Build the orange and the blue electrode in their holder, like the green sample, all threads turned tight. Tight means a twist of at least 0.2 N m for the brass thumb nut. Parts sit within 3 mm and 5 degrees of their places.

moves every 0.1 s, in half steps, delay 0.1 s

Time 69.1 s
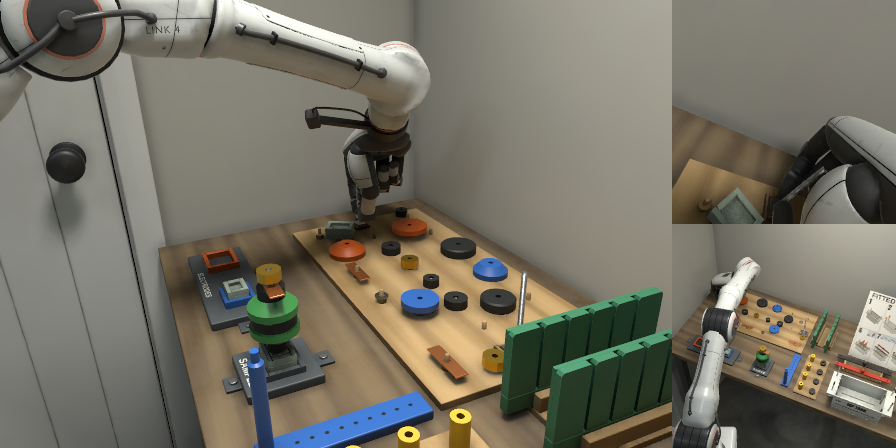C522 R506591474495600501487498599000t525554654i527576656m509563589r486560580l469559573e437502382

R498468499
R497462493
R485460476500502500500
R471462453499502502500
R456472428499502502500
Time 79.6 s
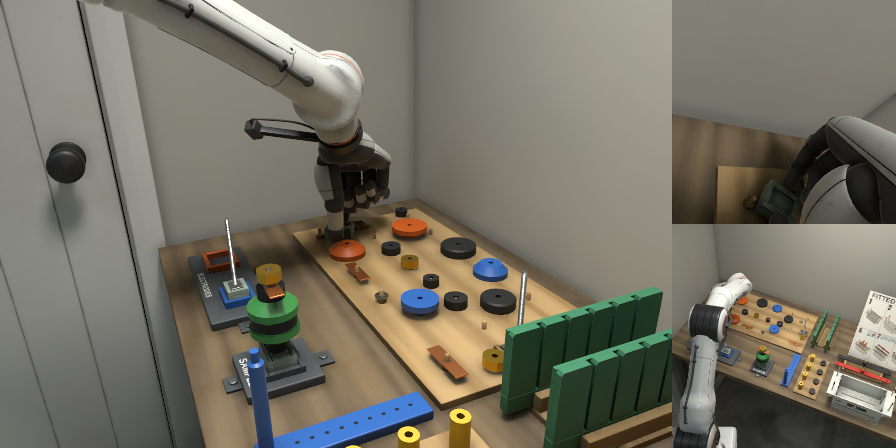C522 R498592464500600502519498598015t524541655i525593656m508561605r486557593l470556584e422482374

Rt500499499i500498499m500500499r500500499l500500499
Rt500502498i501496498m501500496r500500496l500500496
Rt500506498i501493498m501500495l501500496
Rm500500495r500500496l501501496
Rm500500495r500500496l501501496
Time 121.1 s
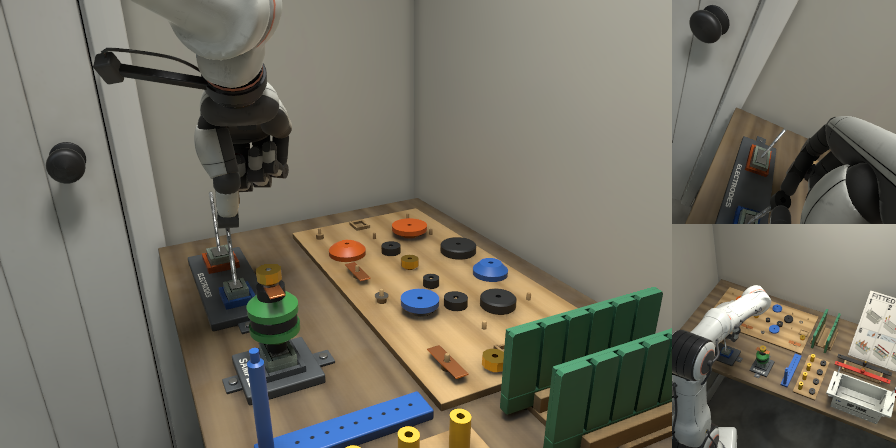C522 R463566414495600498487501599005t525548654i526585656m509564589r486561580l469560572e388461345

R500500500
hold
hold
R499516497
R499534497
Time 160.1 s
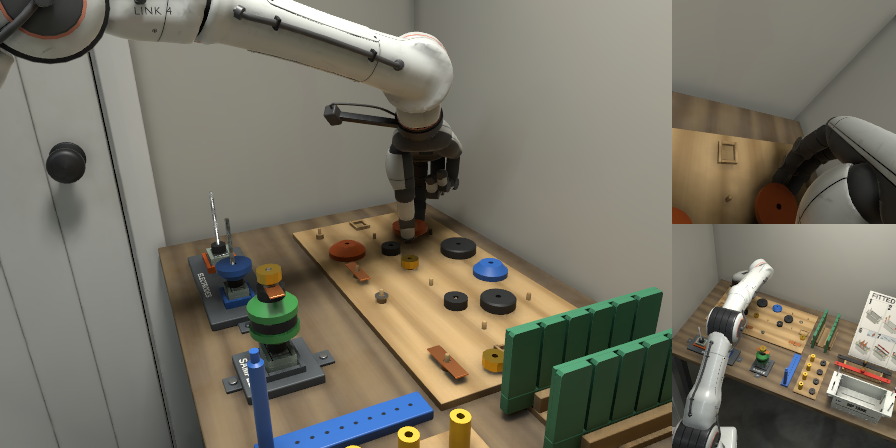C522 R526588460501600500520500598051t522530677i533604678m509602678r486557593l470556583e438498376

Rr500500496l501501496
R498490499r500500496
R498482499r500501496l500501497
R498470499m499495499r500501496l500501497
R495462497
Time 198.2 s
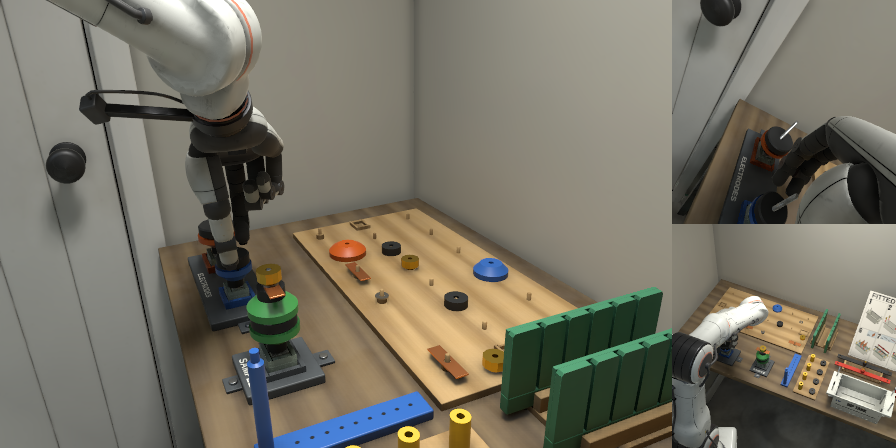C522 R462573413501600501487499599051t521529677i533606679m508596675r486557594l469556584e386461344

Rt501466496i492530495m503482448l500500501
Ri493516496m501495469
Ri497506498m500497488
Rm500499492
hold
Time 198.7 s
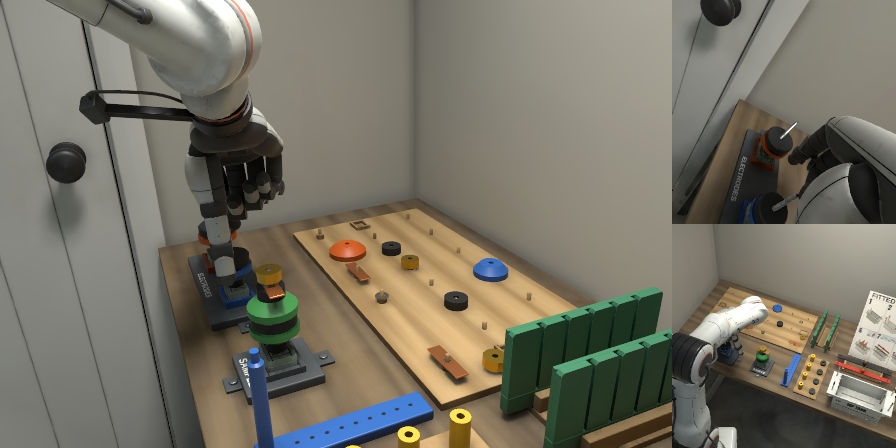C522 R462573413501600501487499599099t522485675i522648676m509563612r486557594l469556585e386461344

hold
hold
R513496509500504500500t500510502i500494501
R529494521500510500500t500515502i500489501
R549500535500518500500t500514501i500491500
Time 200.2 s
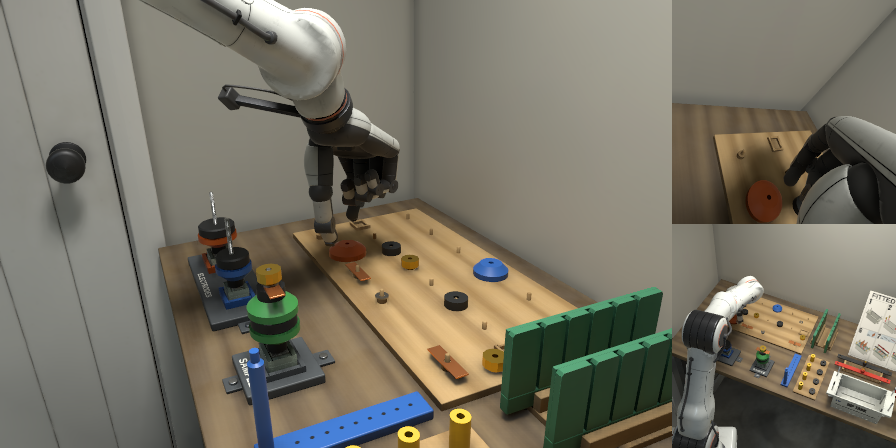C522 R499580440499600500541500591036t522526669i521606666m509562606r486557594l469556585e411470360

R518516512t502510492i503489491m500499500r501500500l501499500
R508510503t501502494i501498494r500500501
Rt498494498i498507500m500500501r500500501
Ri498508504
hold
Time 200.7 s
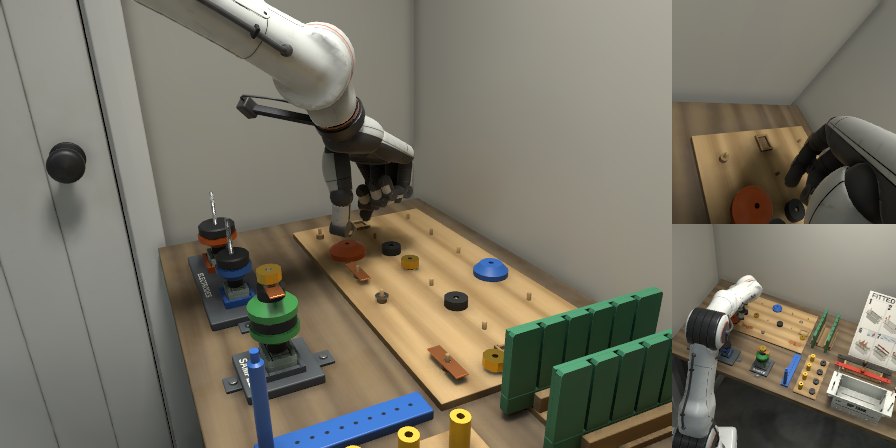C522 R504583443500600500546500589026t523533657i523600658m509561606r486557594l470555585e414473363

hold
R485512505
R475526510
R476538508
R485540505502500501500
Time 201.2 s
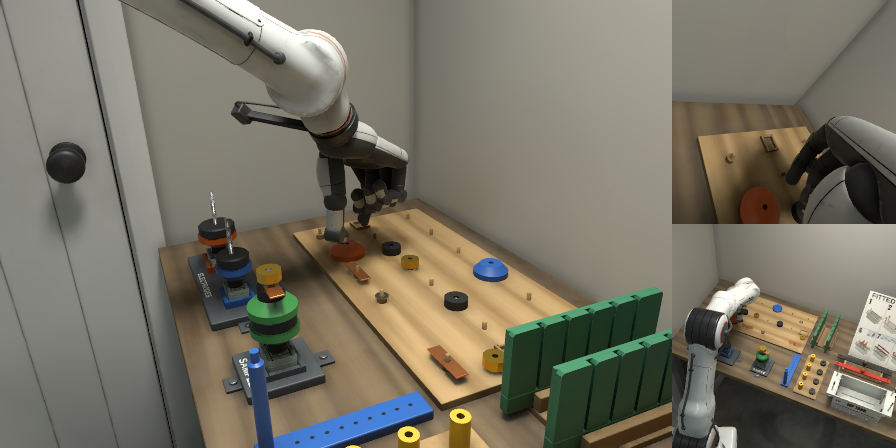C522 R501586445501600500546500589032t522530660i522604661m509562606r486557594l470555585e413473363

R493536500
R498524499
hold
R499502497
hold
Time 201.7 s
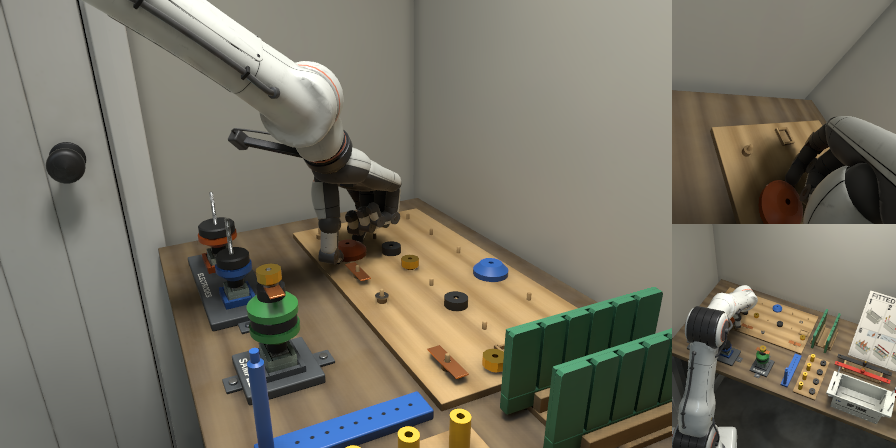C522 R500593445500600501546499589032t522530660i522604661m509562606r486557594l470555585e415474365

Rt500499500i500499500
Rt500501499i500498500r500500499
R498502499t501505499i501495499m500500497r500501497l500501498
Rm500500496r500500496l500501497
Rt500504499m500500495r500500496l501500496
R498502499m500500496r500501496l500501497
Rm500500497l500501497
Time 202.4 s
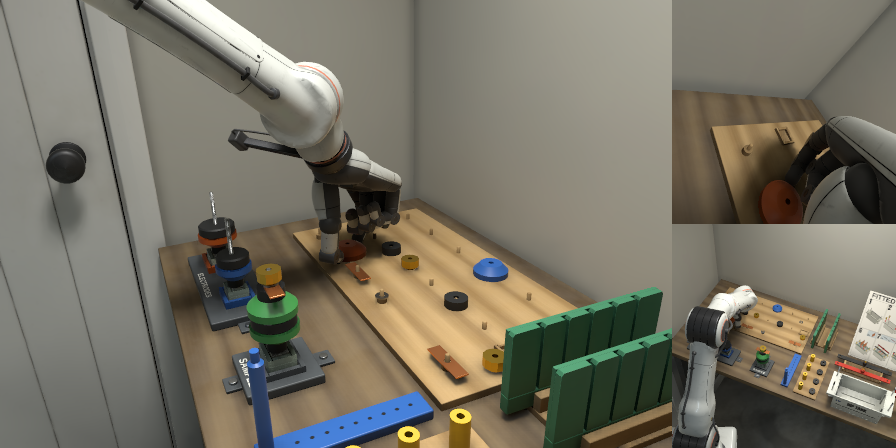C522 R500594445500600501546499589030t522531659i523603661m509562601r486557590l470556582e416474365

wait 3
R497500498
R497498498
hold
R498498499
hold
R498496499
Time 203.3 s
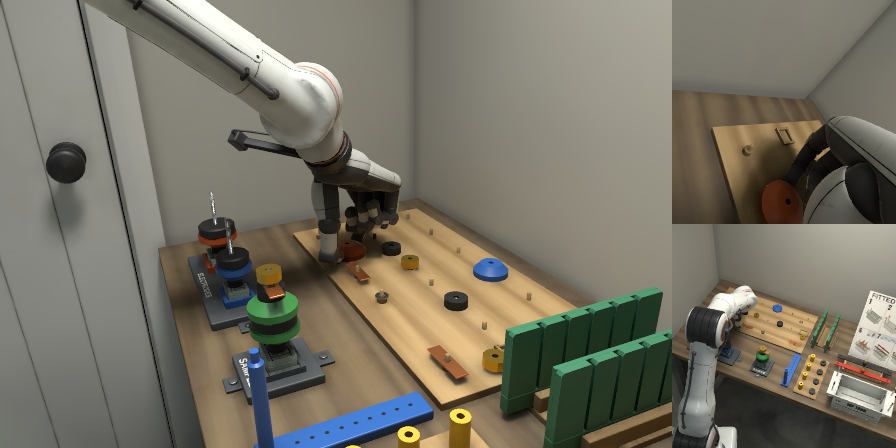C522 R500594445500600501546499589030t522531659i523603661m509562598r486558588l470557579e415474365

hold
R499496497
Rt501503499i500497499m500500499r500500499
R501496498
hold
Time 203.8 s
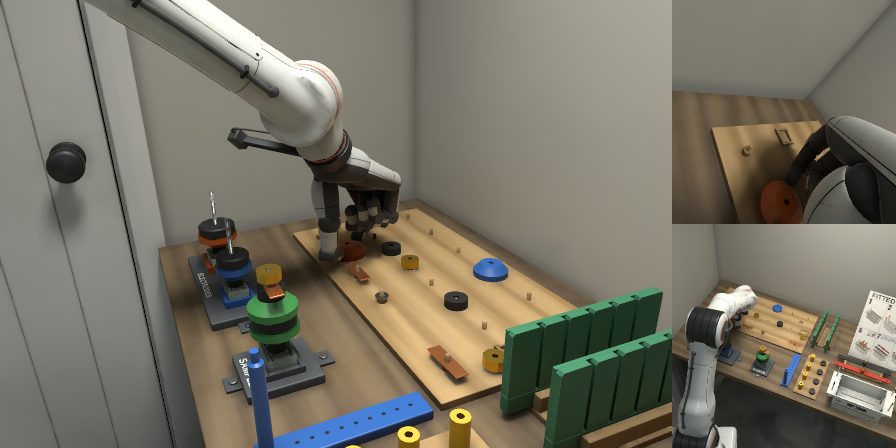C522 R500593445500600501546499589028t522532658i523601660m509562598r486558587l470557579e415474365

R498498499i500498499
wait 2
Rt501503499
hold
Ri500498499
R498496499t500503499m500500499r499501499l501500499
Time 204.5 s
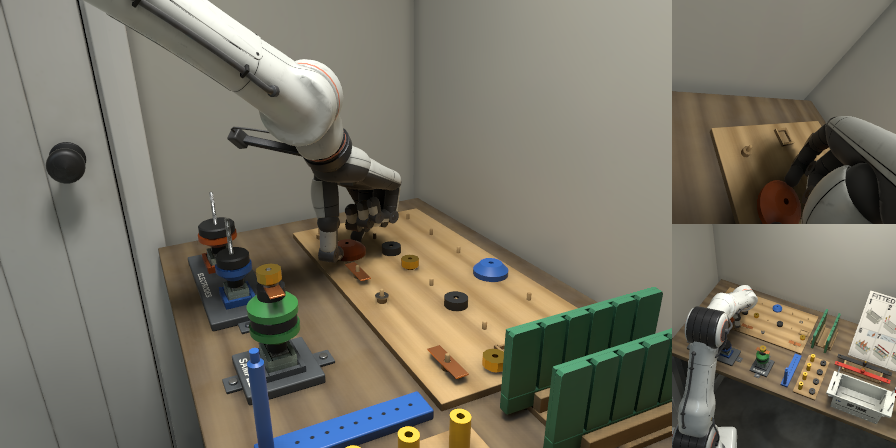C522 R500593445500600501546499589028t523532658i523601660m509562598r486558587l470557579e415474365

Rt500504499i500497499m500500498r499501498
Rt500505498i501496498m500501498r500501498l500501498
R498496499i501495498m500501497r500501497l500501498
Rt500506498i501494498l500501498
R499496497i501493498m500500497r500501497l501500498
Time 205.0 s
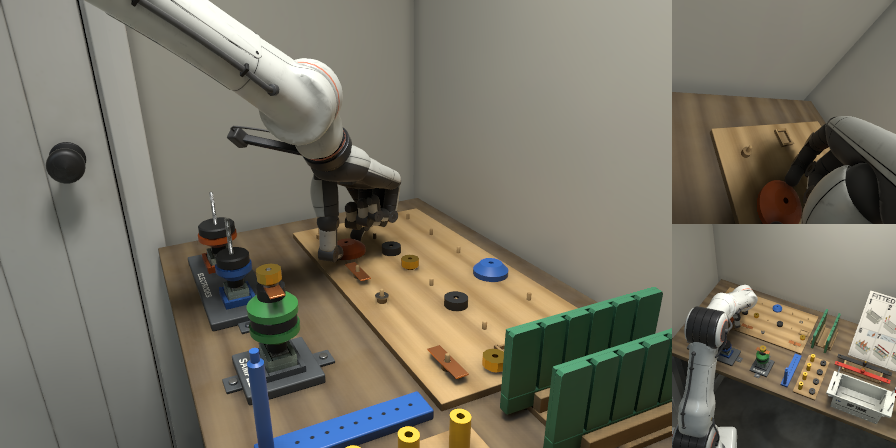C522 R499593445500600501546499589028t523532657i523601659m509563595r486559585l469558577e415474365

Rt501507498l501500498
Rt501508497i501492497m500501497r500501498l500501498
hold
Rm500501498r499501498l500501499
R498496499
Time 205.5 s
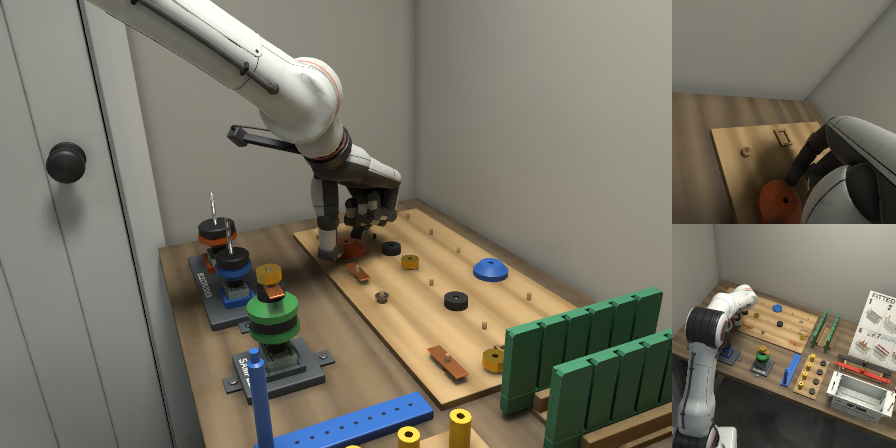C522 R500592445500600501546499589029t524532657i523601659m509564590r486560581l469559574e415474365

R498490499
R498482499
R498472499
R498464499
R488454497
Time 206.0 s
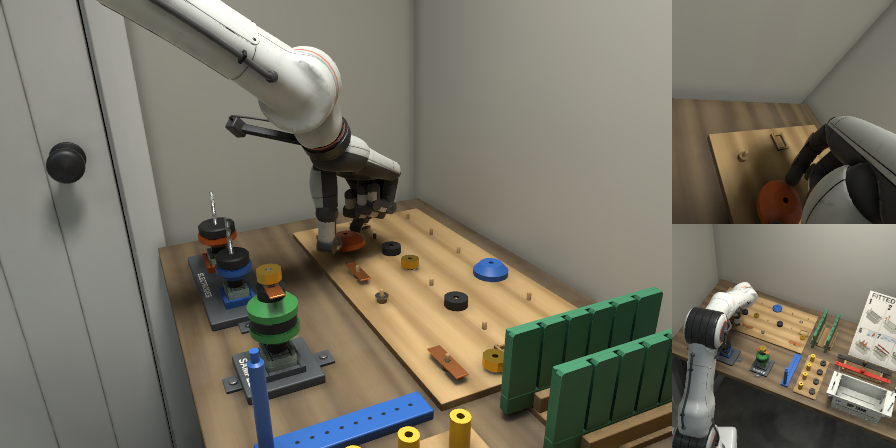C522 R499588445500600501546499589029t524532657i523601659m509564590r485561580l469559573e414473364

R471448493502498501500
R447442489
R429444485502496504500
R417444484502494504500
R417446484502494504500
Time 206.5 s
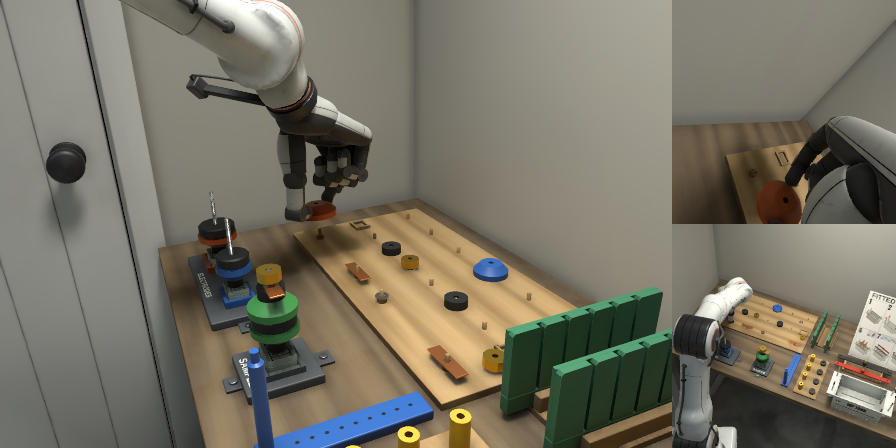C522 R487574443499600503544498590029t524532657i523601659m509564590r485561580l469559573e402466357

R417446484502494504500
R423450483501494506500
R429456485501494506500
R437462487501494506500t499508498m500500499r500501499l500500499
R449470490
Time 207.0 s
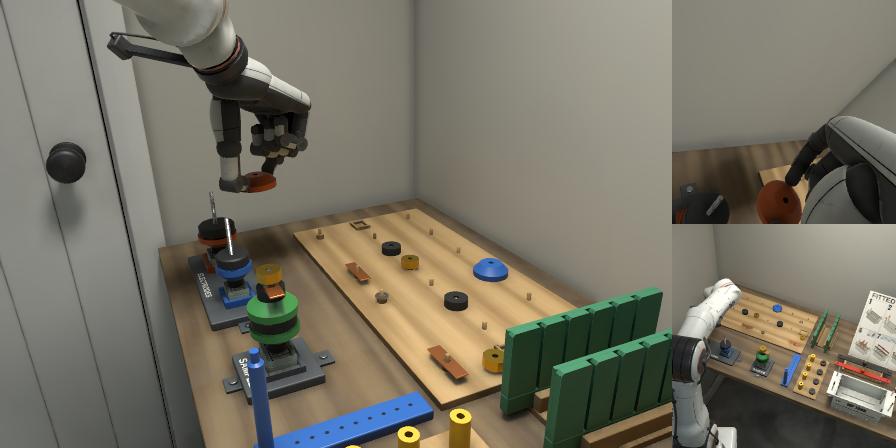C522 R466561439497600506540496592029t524532657i523601659m509564590r485561580l469559573e384461346

R459474493499498504500
R470490495
R480502494501498503500
R491506496
hold
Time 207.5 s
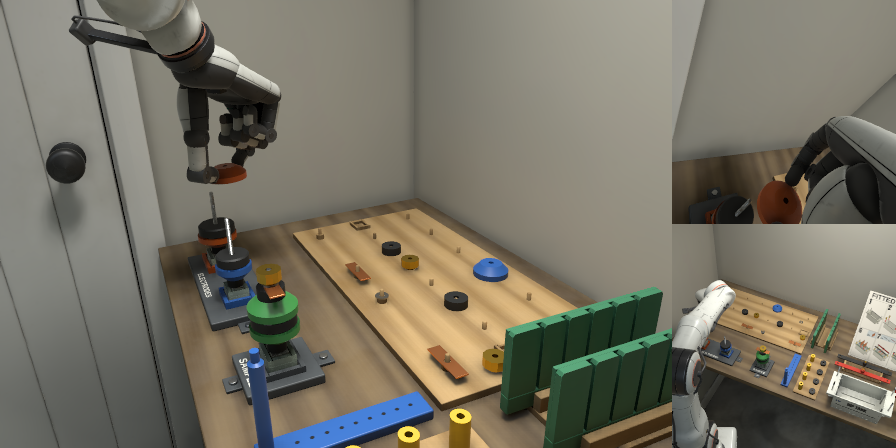C522 R458558437495600506538496592029t523532657i523601659m509564589r486561579l468559572e376460341

hold
hold
R487506506
R475514510
R469516511502500501500
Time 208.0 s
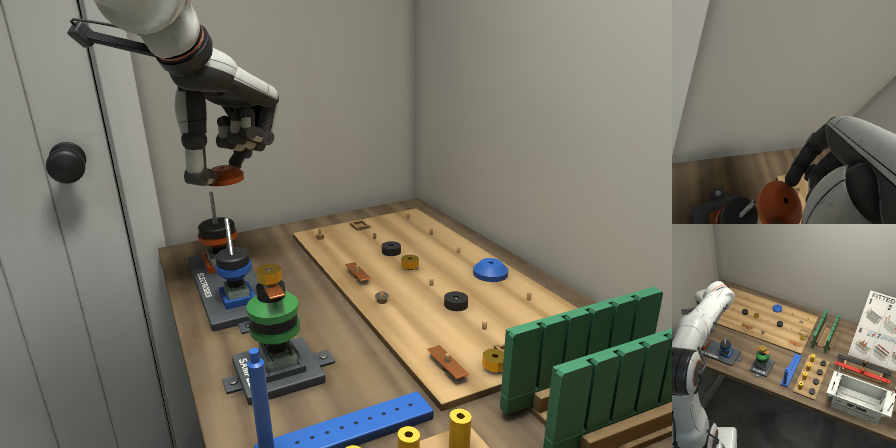C522 R456559438495600506538497592029t522532657i523601659m509564589r486561579l468559572e376460341

R473514509
R483512508
R491512503
R496506499
hold
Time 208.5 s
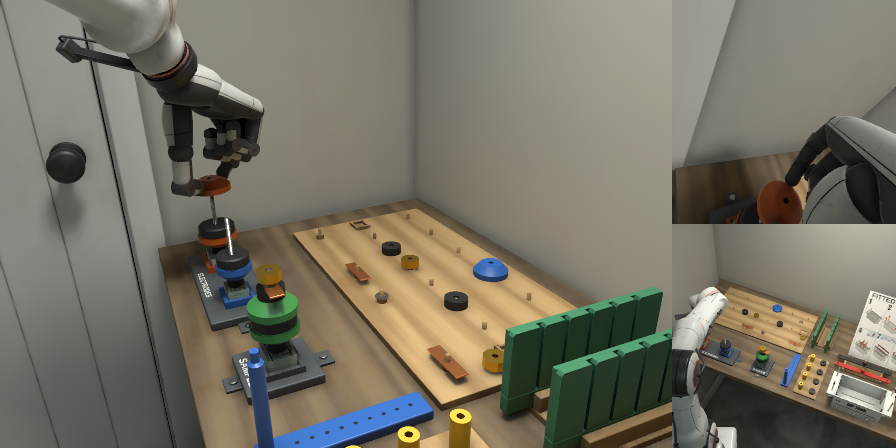C522 R451563440494600506538496592029t522532657i523601659m509564589r486561579l468559572e376460340

hold
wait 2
R501502498
R501504498
R500504500
R500504500
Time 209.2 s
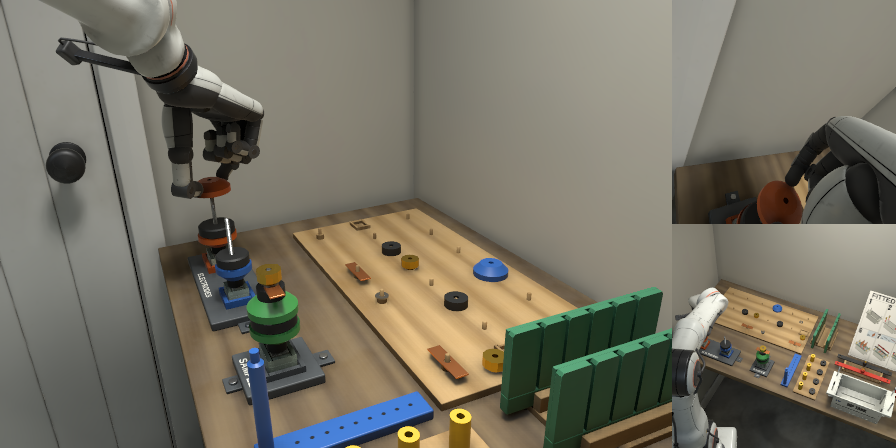C522 R451563440494600506538496592029t522532657i523601659m509564589r486561579l468559572e376460340

R500504500
R499504497
R499502497
hold
hold
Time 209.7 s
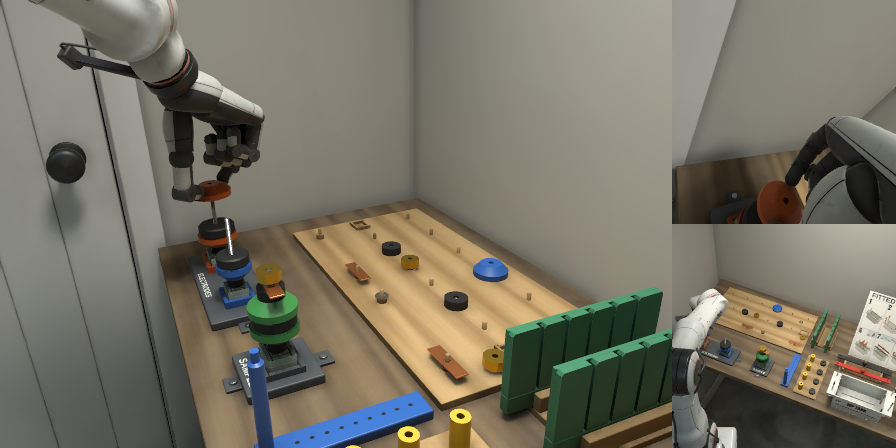C522 R451564440494600507538496592029t522532657i523601659m509564589r486561579l468559572e376460341

R501518498
R501536498
R498542499
R498538499
R499530497
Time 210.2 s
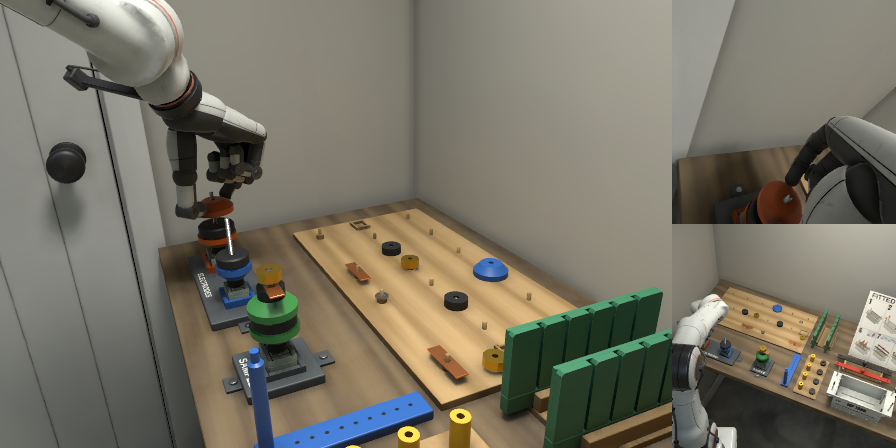C522 R451572440494600506538496592029t522532657i523601659m509564589r486561579l468559572e379460343

R499522497
R501510498
hold
hold
Rt501506499i501494498
Rt500502499i500498499
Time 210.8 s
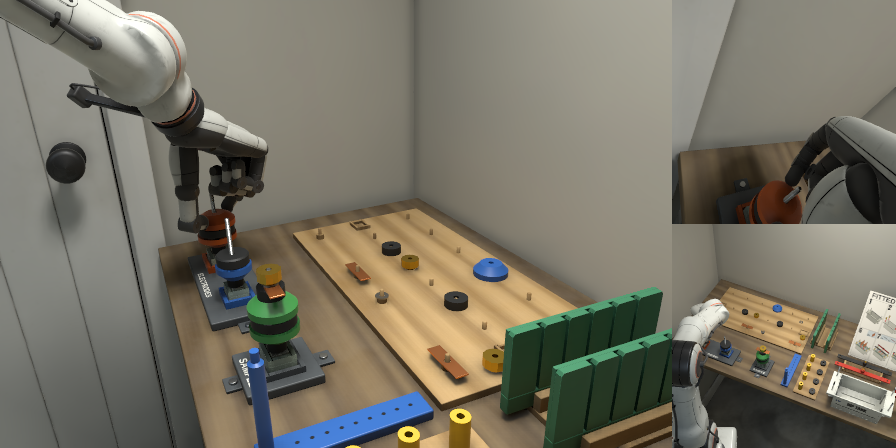C522 R451576440494600507538496592029t523532657i523601659m509564589r486561579l468559572e381460344

R500500500t500499501i500500501
Rt497499503i499501503
Rt499498505i499502505
Rt500497506i499503506
hold
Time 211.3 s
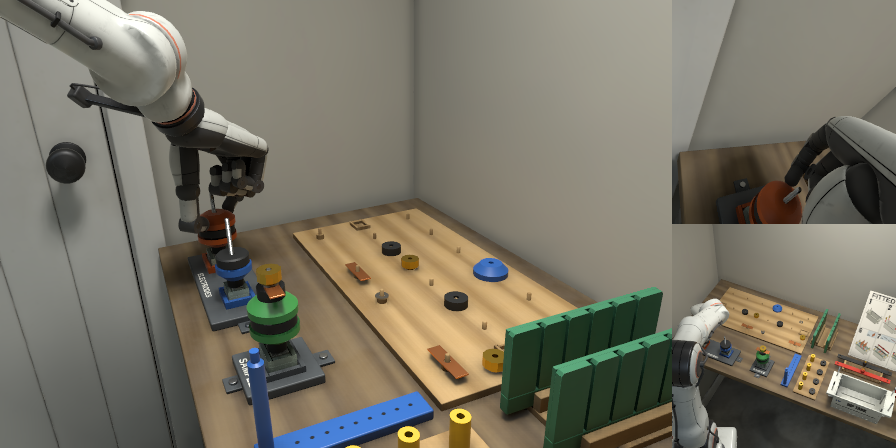C522 R451576440494600507538496592031t521531660i522603662m509564589r486561579l468559572e381460344

Ri500501503
Rt499500501
Ri500499500
R498496499i500499499
R498490499
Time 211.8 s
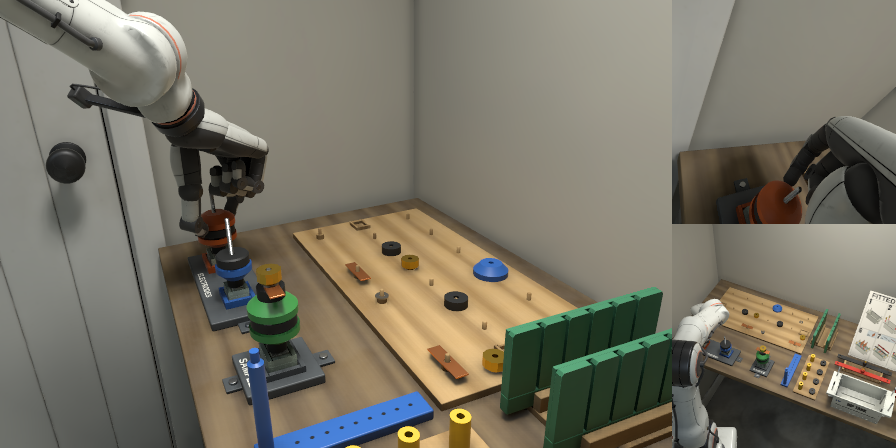C522 R451576440494600507538496592035t521528665i522605667m509564589r486561579l468559572e381460344

R499484497
R501478498
R501476498
R499484497t500499500m500499503r500499502l500499502
R499494497i500501500m500499508r500500505
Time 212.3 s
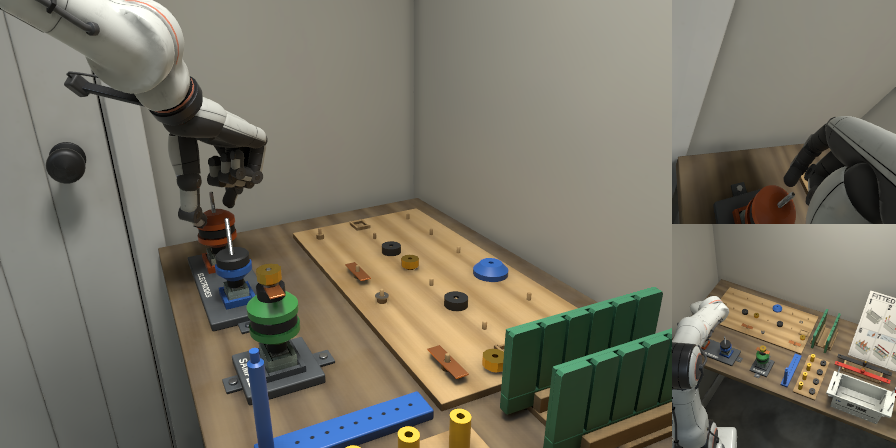C522 R451572440494600507538496592035t521528665i522604666m509564589r486561579l468559572e379460343

Rm500499508r500497508l501497507
R500500500i500502500m500500509r500499504l502496506
Rt501499500m500499508r500496506l502498507
Rm500499506r500497505l501500505
R508496495500504500500t502504490i501496491m500499504r500499506l501500505
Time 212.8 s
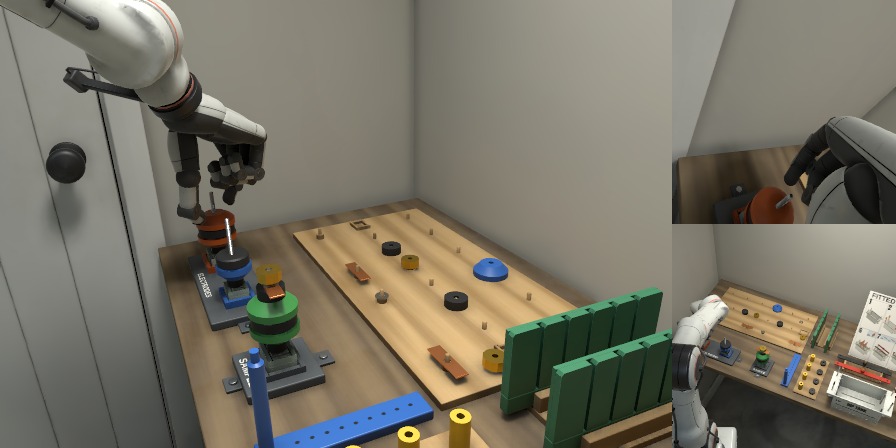C522 R451571440494600507538496592036t521527665i522606666m509562602r486558588l469555580e379460343

R523492494500508500500t501505491m500500502
R543492490500516500500t501504493i501496493
R562498486497526501500t500502501i500497500l500500499
R573504483498532499500t501511499i502489498m500500496r500501497l500501497
R579506482498534499500t500501500i500499499m500501500r500500501l500501500
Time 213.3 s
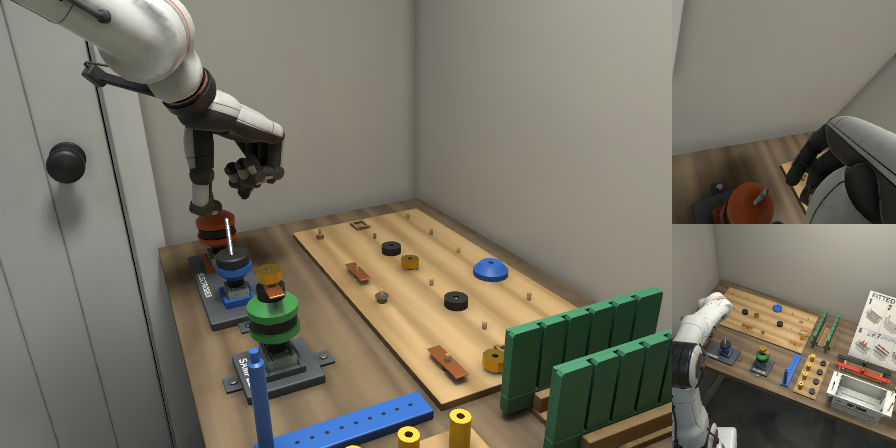C522 R460570438494600506550497587027t523532656i523601657m509562605r486557593l470555585e381460344

R580508480497536498500t501508496i501493496m500500498r500500499l501500499
R579508482498536496500t500495499i499505500m500500502r500500502l501500501
R579508482498536496500
R581508482497538498500m500500502l500500501
R580508483497536498500
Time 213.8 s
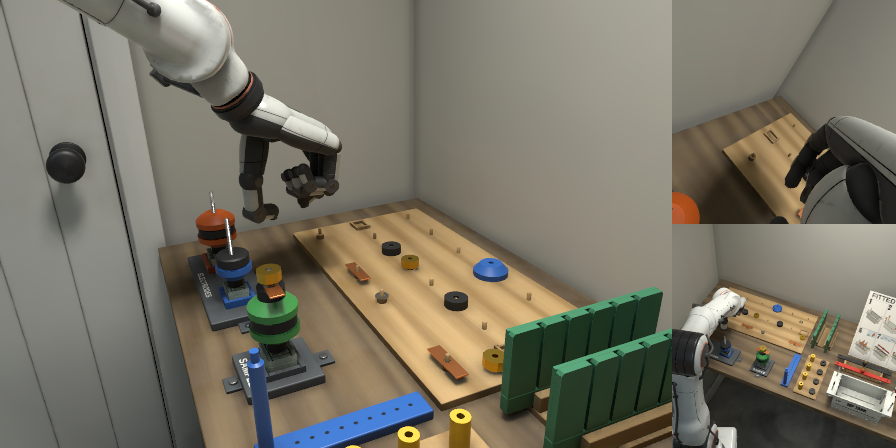C522 R482573434496600506575499566023t523535655i524598656m509562605r486557593l470556584e389462349

R580508483498536496500t500499500i500501500
R581508482498536496500
R581508482498538496500
R581508482496538495500
R581506482495538497500
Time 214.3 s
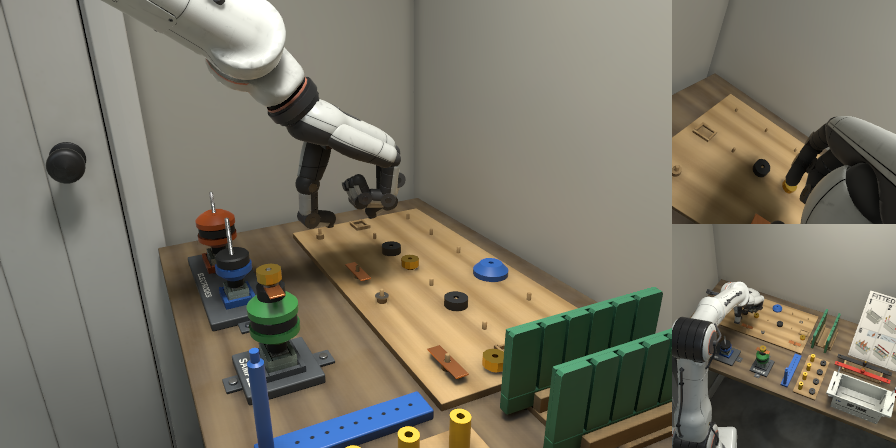C522 R504576429498600505593500536027t523533655i523600656m509562605r486557594l470556584e400465356

R581506482497536498500
R580508480498536496500
R581508482496538495500
R579506482495536497500
R579506482497536498500
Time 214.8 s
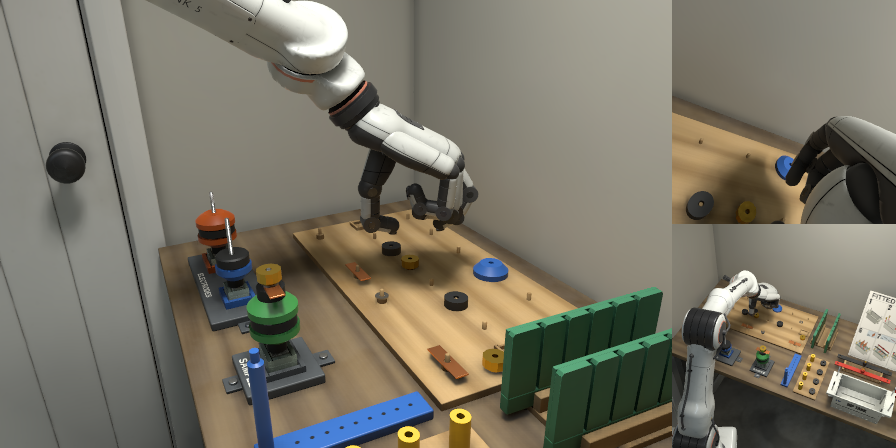C522 R526578425500600503600500502027t523533655i523600656m509562605r486557594l470556584e414473365

R574508482497534498500
R565508485498530496500
R553508489498524496500
R539510492497516498500
R525514495
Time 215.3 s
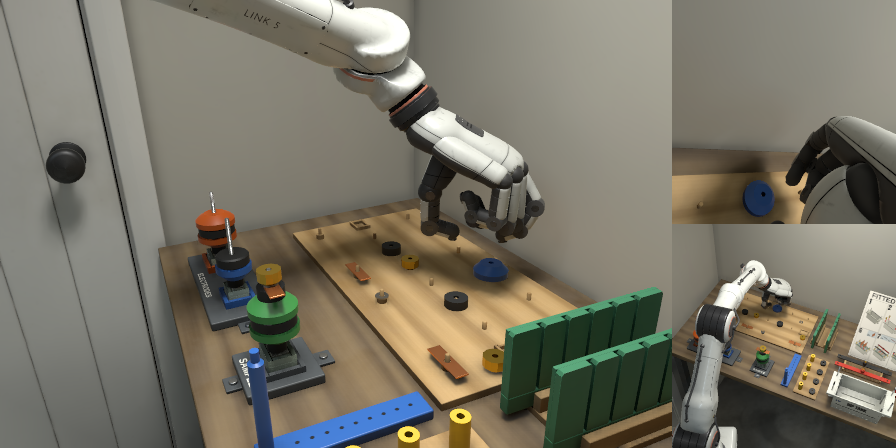C522 R545581421501600501596500473027t523533655i523600656m509562605r486557594l470556584e427485372

R512514496499502497500
hold
hold
hold
hold
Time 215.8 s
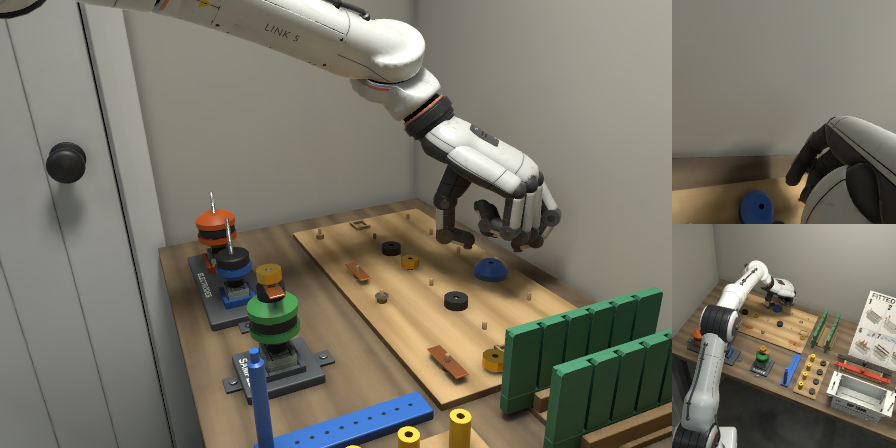C522 R549584420502600500595498470027t523533655i523600656m509562605r486557594l470556584e430488373

R502514508
R505530518
R503540517
R501536510
R499528504
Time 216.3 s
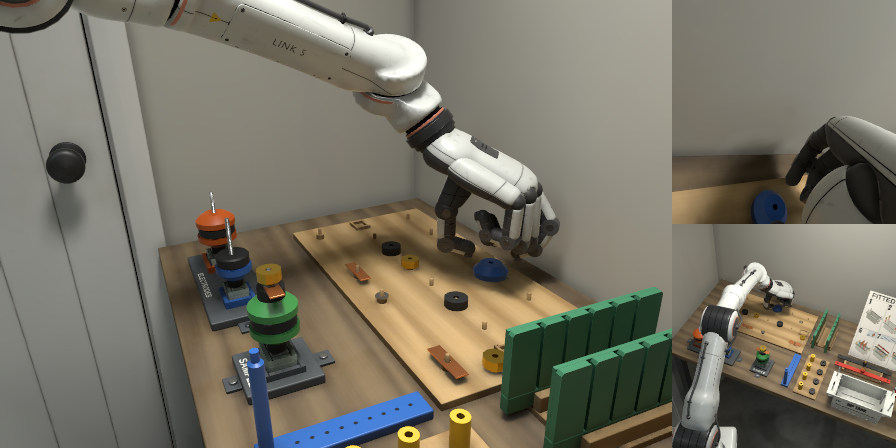C522 R550589423501600499595499470027t523533655i523600656m509562605r486557594l470556584e433492375

R498522499
R498512499
hold
hold
hold
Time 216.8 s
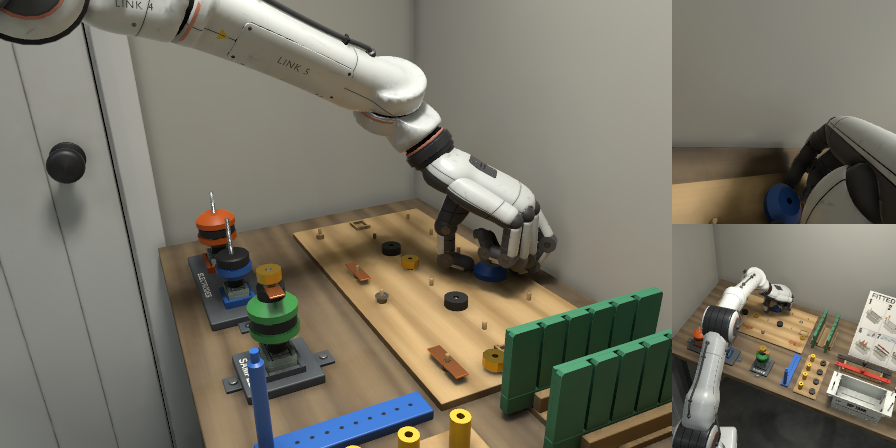C522 R550595423502600500595498470027t523533655i523600656m509562605r486557594l470556584e434494376

hold
R499496497t500505500i500497500
Rt501507500i501495500
hold
Rt500500499i500499500
Rt500503498i500497499m500500499r500500499l501500499
R499498497t500504498m500500496r500500496l501500497
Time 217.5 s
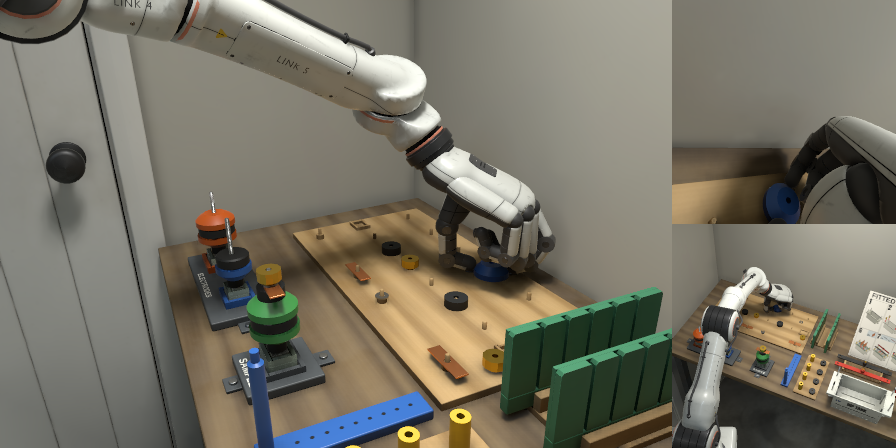C522 R550594423502600500595498470023t523535655i524597657m509562605r486557594l470556584e434494376

R498496499t501505499i501496499m500500495l501500496
Rm500500495r500500496
R498496499t501506499i501496499m500500496r500501496l500501497
Rt501507498i500495498m500500496r500501496l500501497
R500494500t501508498m500500496r500501496l500501497
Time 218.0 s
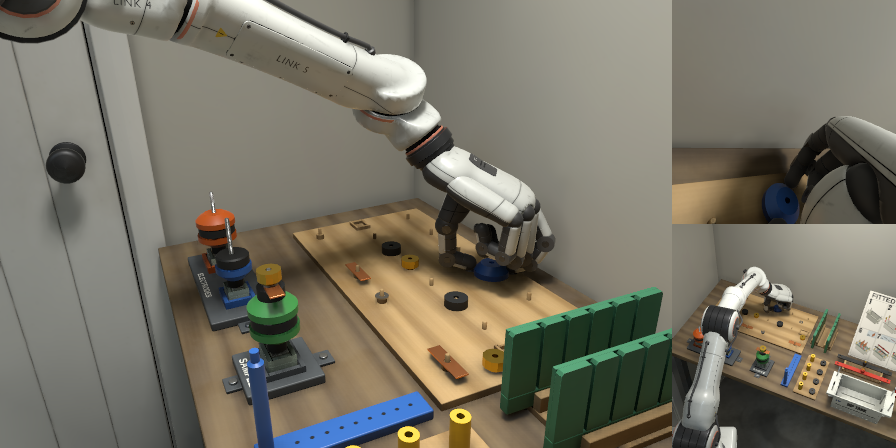C522 R550594423502600500595498470022t524536655i524596656m509562598r486558588l470556579e434493376

Ri501494498m500501496r499501497l500501497
Rt501509497i501493498m500501497r499501497l500501497
Rt501510497m500501497r500501497
R498494499i501492497m500500497r500501497l501501498
hold
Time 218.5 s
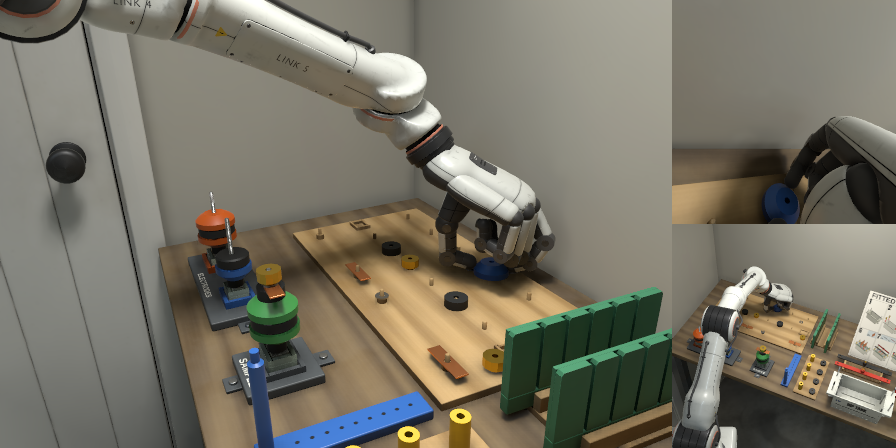C522 R550594423502600500595498470023t524536655i524596656m509563592r486559582l469558575e434493376

Rt501511496m500501498r499502498l500501498
R499496497
hold
hold
R500498500
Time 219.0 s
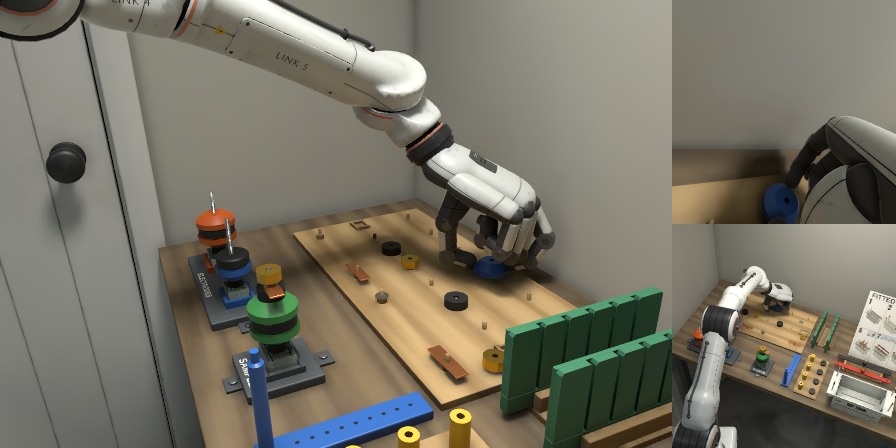C522 R550593423502600500595498470023t524536655i524596656m509564590r485561580l469559573e433493376

hold
R498496499
R498490499
R498482499
R498470499
R494460498
